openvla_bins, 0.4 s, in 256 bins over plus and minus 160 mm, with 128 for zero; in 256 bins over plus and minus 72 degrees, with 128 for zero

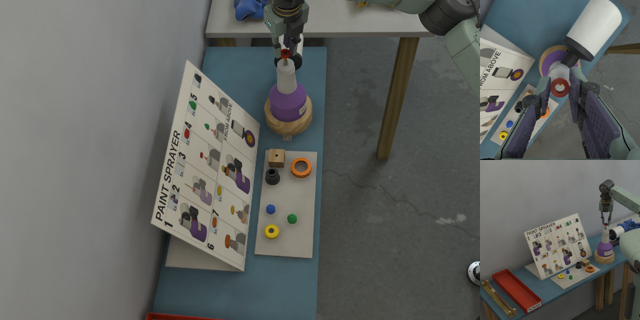R 104 -268 1167, 4 38 92, 87 -47 15, 23. Base. Camera 1143, -12 -51 -85

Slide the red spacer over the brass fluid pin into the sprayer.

129 132 135 128 128 128 0 128 128 128
